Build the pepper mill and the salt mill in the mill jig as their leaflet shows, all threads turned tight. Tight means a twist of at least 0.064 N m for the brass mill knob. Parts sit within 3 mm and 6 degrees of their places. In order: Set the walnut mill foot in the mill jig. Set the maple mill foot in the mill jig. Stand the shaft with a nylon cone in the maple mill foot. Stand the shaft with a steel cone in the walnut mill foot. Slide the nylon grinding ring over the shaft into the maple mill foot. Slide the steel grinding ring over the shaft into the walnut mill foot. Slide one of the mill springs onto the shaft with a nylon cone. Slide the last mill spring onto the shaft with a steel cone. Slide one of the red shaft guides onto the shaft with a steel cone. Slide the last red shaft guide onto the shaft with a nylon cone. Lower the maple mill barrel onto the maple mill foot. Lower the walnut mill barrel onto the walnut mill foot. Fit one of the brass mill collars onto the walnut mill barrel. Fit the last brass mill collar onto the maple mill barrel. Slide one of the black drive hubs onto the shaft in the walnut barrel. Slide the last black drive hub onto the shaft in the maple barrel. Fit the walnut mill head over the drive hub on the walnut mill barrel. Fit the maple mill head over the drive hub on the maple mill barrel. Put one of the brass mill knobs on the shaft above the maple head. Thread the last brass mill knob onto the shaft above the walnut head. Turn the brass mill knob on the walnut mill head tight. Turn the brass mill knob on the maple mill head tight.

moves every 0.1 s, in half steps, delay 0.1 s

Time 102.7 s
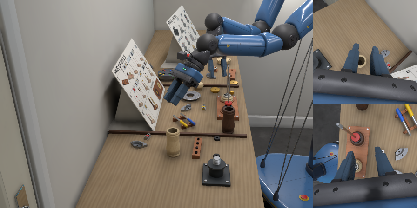C526 R558657633504590456400500491044e618630701 L505643545442571459442500582027e614606596

R419506586490536499500
R418510584489534502500
R417508585490534504500
R417504585490534504500
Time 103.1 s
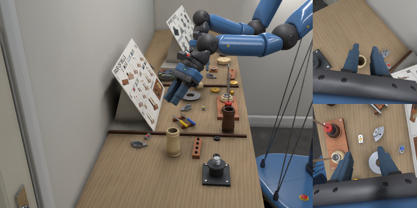C526 R540658652491587451402500518054e615631710 L505643545442571459442500582027e614606596

R416502588490534504500
R417502590493536504500
R419504589493536504500
R417504590493534504500
